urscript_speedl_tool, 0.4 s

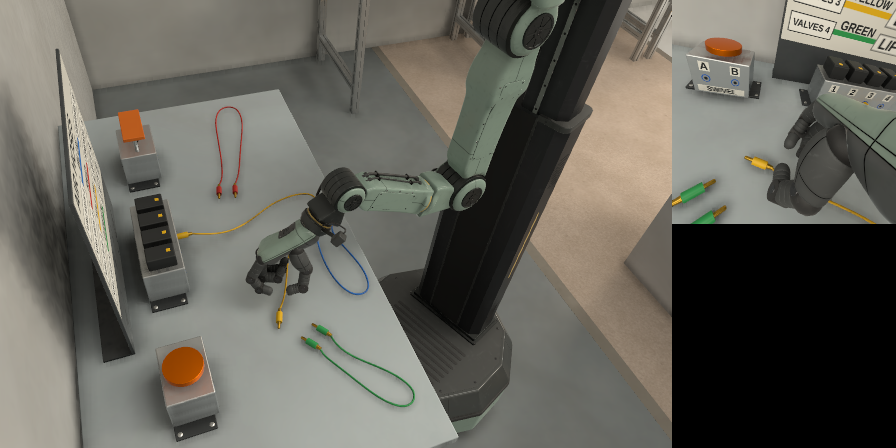R -65 969 682, 1 93 -37, -100 0 -2, 13, tips 22 34 128, 23 79 130, 8 52 89, -14 48 80. Base. Camera 1013, 4 74 67, 100 -5 0

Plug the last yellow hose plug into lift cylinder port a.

speedl(in_tool([0.006, 0.000, 0.027, 0.00, 0.00, -0.01]), a=5)
rq_move(225)
set_thumb([0.000, 0.000, 0.000])
set_index([0.000, 0.000, 0.000])
set_middle([0.000, 0.000, 0.000])
set_ring([0.000, 0.000, 0.000])
set_base([0.000, 0.000, 0.000])
